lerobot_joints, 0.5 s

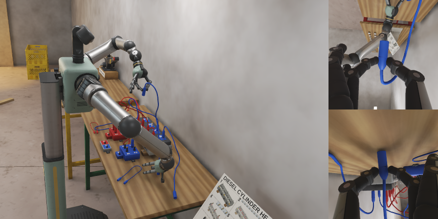R joints 60 72 -102 84 -27 37 -59, 462 -350 46, 16 72 -68, -97 22 1, 17, tips 0 -18 143, 23 89 140, 0 17 147, -23 92 138. L joints 115 21 -85 115 -42 14 24, 396 -191 513, 0 -75 -66, 100 1 0, 11, tips 0 14 144, 23 -77 145, 0 -15 146, -23 -77 145. Torso joints 884. Base. Camera -190 -1623 1026, 42 82 -38, 90 -42 9
{"right_j1.pos": 59.7, "right_j2.pos": 72.0, "right_j3.pos": -101.6, "right_j4.pos": 84.4, "right_j5.pos": -26.7, "right_j6.pos": 37.3, "right_j7.pos": -58.9, "right_grip.pos": 14, "right_thumb_x.pos": 0.0, "right_thumb_y.pos": -17.9, "right_thumb_z.pos": 143.3, "right_index_x.pos": 23.0, "right_index_y.pos": 89.0, "right_index_z.pos": 140.1, "right_middle_x.pos": 0.0, "right_middle_y.pos": 16.9, "right_middle_z.pos": 146.8, "right_ring_x.pos": -23.0, "right_ring_y.pos": 92.1, "right_ring_z.pos": 137.9, "left_j1.pos": 115.2, "left_j2.pos": 20.9, "left_j3.pos": -84.8, "left_j4.pos": 114.9, "left_j5.pos": -42.0, "left_j6.pos": 14.3, "left_j7.pos": 23.9, "left_grip.pos": 9, "left_thumb_x.pos": 0.0, "left_thumb_y.pos": 13.8, "left_thumb_z.pos": 144.4, "left_index_x.pos": 23.0, "left_index_y.pos": -77.5, "left_index_z.pos": 145.0, "left_middle_x.pos": 0.0, "left_middle_y.pos": -15.0, "left_middle_z.pos": 146.0, "left_ring_x.pos": -23.0, "left_ring_y.pos": -77.2, "left_ring_z.pos": 145.3, "t1.pos": 884.3, "forward.pos": 0.0, "left.pos": 0.0, "turn_left.pos": 0.0}

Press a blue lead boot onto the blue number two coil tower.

{"right_j1.pos": 59.4, "right_j2.pos": 71.9, "right_j3.pos": -101.5, "right_j4.pos": 84.8, "right_j5.pos": -26.4, "right_j6.pos": 36.8, "right_j7.pos": -58.6, "right_grip.pos": 17, "right_thumb_x.pos": 0.0, "right_thumb_y.pos": -19.9, "right_thumb_z.pos": 144.7, "right_index_x.pos": 23.0, "right_index_y.pos": 100.9, "right_index_z.pos": 130.2, "right_middle_x.pos": 0.0, "right_middle_y.pos": 17.2, "right_middle_z.pos": 146.5, "right_ring_x.pos": -23.0, "right_ring_y.pos": 100.3, "right_ring_z.pos": 131.0, "left_j1.pos": 115.2, "left_j2.pos": 21.0, "left_j3.pos": -84.8, "left_j4.pos": 114.9, "left_j5.pos": -42.0, "left_j6.pos": 14.2, "left_j7.pos": 23.9, "left_grip.pos": 0, "left_thumb_x.pos": 0.0, "left_thumb_y.pos": -4.8, "left_thumb_z.pos": 135.9, "left_index_x.pos": 23.0, "left_index_y.pos": -77.6, "left_index_z.pos": 144.9, "left_middle_x.pos": 0.0, "left_middle_y.pos": 15.5, "left_middle_z.pos": 129.3, "left_ring_x.pos": -23.0, "left_ring_y.pos": -76.8, "left_ring_z.pos": 146.0, "t1.pos": 884.4, "forward.pos": 0.0, "left.pos": -0.1, "turn_left.pos": 0.0}
